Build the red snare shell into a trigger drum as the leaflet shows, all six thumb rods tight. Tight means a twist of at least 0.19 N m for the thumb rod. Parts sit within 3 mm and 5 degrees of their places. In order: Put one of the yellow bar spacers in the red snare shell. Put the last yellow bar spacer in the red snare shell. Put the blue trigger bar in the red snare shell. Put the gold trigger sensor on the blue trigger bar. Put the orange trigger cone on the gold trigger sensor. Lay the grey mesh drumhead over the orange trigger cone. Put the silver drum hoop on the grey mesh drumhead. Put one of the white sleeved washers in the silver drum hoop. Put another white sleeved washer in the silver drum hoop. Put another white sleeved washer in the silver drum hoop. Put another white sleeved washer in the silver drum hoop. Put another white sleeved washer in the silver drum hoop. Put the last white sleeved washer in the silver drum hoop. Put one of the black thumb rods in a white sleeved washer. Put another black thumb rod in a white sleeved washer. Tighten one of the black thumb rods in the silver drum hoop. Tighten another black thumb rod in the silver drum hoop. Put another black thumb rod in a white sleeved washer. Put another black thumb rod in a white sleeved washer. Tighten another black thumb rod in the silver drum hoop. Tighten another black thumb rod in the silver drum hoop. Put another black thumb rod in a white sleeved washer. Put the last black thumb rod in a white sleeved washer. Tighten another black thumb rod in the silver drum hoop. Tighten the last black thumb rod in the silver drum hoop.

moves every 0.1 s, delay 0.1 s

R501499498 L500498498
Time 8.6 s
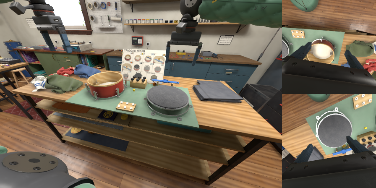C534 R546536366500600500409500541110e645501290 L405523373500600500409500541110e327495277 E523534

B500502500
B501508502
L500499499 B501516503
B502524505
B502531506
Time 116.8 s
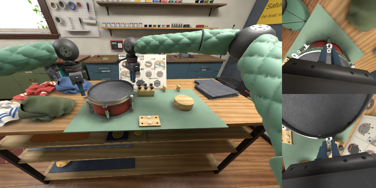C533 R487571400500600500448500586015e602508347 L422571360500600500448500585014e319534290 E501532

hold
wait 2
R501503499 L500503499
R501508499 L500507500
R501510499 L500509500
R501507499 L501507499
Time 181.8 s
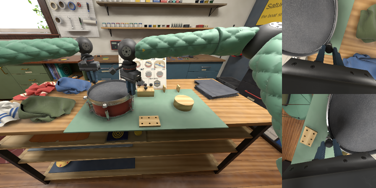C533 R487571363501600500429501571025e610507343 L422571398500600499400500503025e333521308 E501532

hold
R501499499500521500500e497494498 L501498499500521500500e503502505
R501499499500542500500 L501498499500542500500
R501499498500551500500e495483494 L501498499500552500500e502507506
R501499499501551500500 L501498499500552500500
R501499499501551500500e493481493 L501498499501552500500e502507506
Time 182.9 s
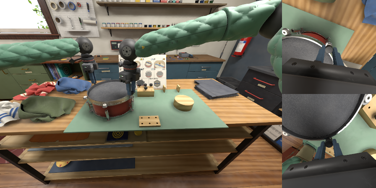C533 R487572362499600499566501575025e607489334 L421571398499600500497500600025e332526310 E501532

R501499499500551500500e486477489 L502498499500551499500e501507505
R501499499501550500500 L502498498500549500500
R501499499501543499500 L502498498500543500500
R501499499500536499500 L502498498500537500500e502504504
R501499499500531500500 L501498498500532500500
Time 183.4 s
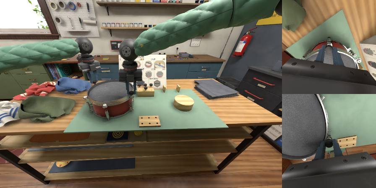C533 R487572362499600499600501501025e602476327 L422571398499600501573500569025e332529310 E501532

R501499499500530500500 L501498498500531500500
R501499499500531500500 L501498498500531500500
R501499499500530500500e484485493 L501498498500529500500
R501499499501522500500 L501498499500522500500
R501499499501515500500 L501498499500515500500
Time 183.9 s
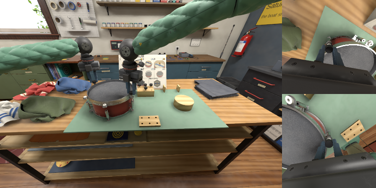C533 R487572363499600499587501450024e597468322 L422571398500600501597500523024e332531310 E501532

R501498499500512500500 L501499499500512500500
R501498499500511500500 L501499499500511500500e502500503
R501498499500511500500 L501499499500511500500
R500498499500510500500 L501498499500510500500
R500498499500507500500 L501498499500507500500
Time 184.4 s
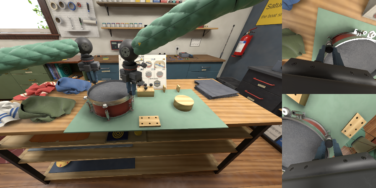C533 R487572363499600500576501435024e594464319 L422571398500600501600500503024e332531310 E501532

hold
hold
R501498499500501501514 L501498499500501500514
hold
hold
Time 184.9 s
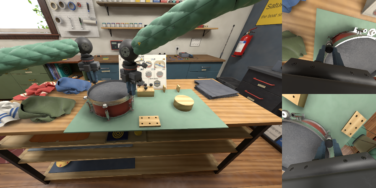C533 R487572363499600500573500432026e594463318 L422571398500600500600500500028e332531311 E501532

hold
R501498499500501500497
R501490499
R502482500 L501498498500500500497
R506480507500499500500 L501492498
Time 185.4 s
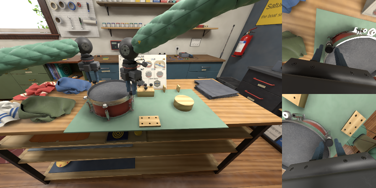C533 R487569363499600500572501431035e594463317 L422571398500600500600500499038e332531310 E501532

R511484517500498500500 L504485499
R518495529500498500500 L513483502500496500500
R524505539500497499500 L524485504500491501500
R528513544500497499500 L535489505500486501500e523488524
R528514545501497500500 L543492506499484500500e527487527
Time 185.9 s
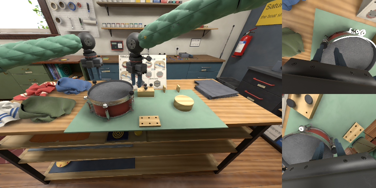C533 R495567377500600499575500434035e600466319 L428565400500600500600500508035e335529314 E501532

R527514544501497500500 L546494505500483500500e529487528
R527513544501496500500 L545495505500483500500
R527514544500496500500 L545496505500482500500
R527515545500497500500e502527521 L546498507500482500500e534492529
R526515544501497500500 L546498507500482500500e535492528
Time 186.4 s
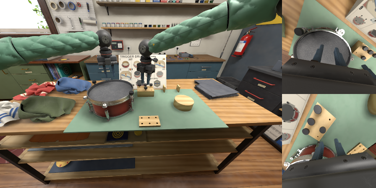C533 R509575400500600499579500439035e606478327 L451563402500600499592501539035e349521327 E501532

R525513541501497500500 L546496506501483500500e536491526
R520511532 L543496505501484500500e534493524
R515507523501498500500 L537496504500486500500e531495521
R509504514 L527498503500490499500e525498517
R506502508 L518498501500493499500
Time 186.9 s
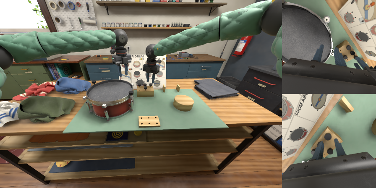C533 R519581418500600500582500442035e607487332 L472562405500600499577501563035e364515337 E501532

R502501503 L508498500
R501500501 L503498499500499500500
hold
hold
L500499499
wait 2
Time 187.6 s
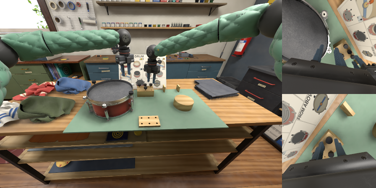C533 R520582420500600500582500442035e607488333 L476562406500600499575500566035e368514339 E501532

hold
hold
L500499499
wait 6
R500505498e501518511
R500511498e505526514
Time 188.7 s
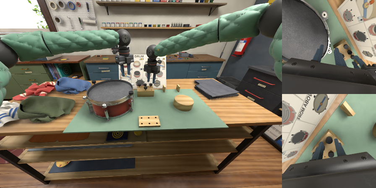C533 R520582420500600500582500442035e607488334 L475562406500600499575500566035e368514339 E501532

R501514499e504526514
R501512499e499517511 L501498499
R500506498
hold
hold
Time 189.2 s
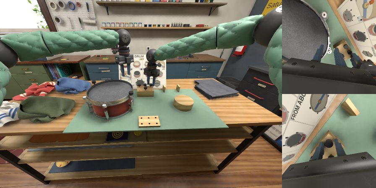C533 R520588419500600500582500442035e610495336 L475562406500600499575500566035e368514339 E501532

R501498499500500500465
hold
hold
R500499499
hold
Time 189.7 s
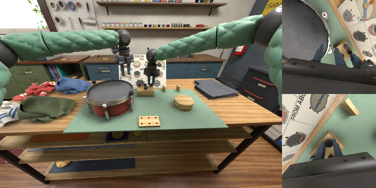C533 R520588419500600500582500442025e610495336 L475562406500600499575500566035e368514339 E501532

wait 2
R501490499
R501480499
R500469499
R502464498500499500500
R509464495500496500500
